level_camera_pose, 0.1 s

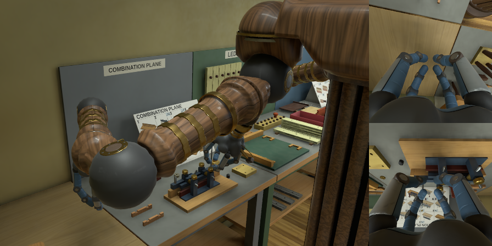R 137 609 1237, -34 86 37, -93 -36 -4, 35, tips 0 -28 179, 26 -2 179, 0 27 179, -28 0 179. L -251 558 865, 0 100 0, 99 0 13, 25, tips 0 22 179, 23 0 179, 0 -23 179, -22 0 179. Base. Camera 728, 0 33 94, 100 -1 0
R534652559466586537407464496035t500500500i500500500m500500500r500500500 L437639466500600500599500513025t500500500i500500500m500500500r500500500 B500500500

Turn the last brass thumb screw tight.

R525652552466586537407464496035i501500500r500500499 L437640466500600500599500513025 B500500499
